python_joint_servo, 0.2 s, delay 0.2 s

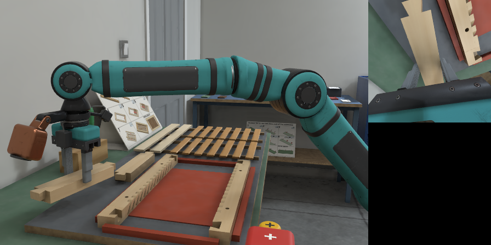R joints -16 37 53 0 89 -48, 976 260 98, 1 0 -100, -90 44 -1, 49. Camera 662 1038 387, 8 -98 -20, -100 -8 0
arm.servo_j([-0.277, 0.650, 0.926, 0.001, 1.550, -0.842])
arm.gripper.move(0.049)

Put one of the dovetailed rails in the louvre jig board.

arm.servo_j([-0.324, 0.541, 1.104, 0.001, 1.477, -0.448])
arm.gripper.move(0.039)
